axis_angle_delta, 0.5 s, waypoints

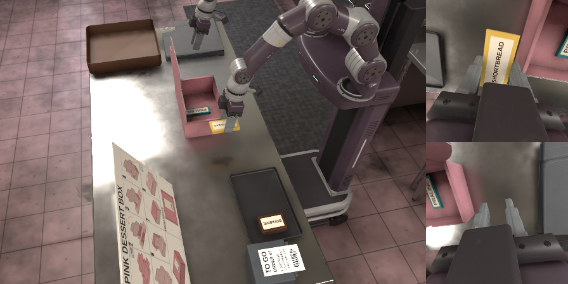R 547 -241 161, 28 5 -96, -1 -100 -6, 30. L 523 176 117, 18 1 -98, -2 -100 -1, 49. Base. Camera 791 1061 1086, -16 -63 -76, -97 23 1

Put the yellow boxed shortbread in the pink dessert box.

right position: 0.0 -0.1 0.0
left position: 4.8 -20.3 0.1; rotation: -0.64 -0.49 -0.59 0.8; gripper: 4.6
base: 0.0 0.0 0.0
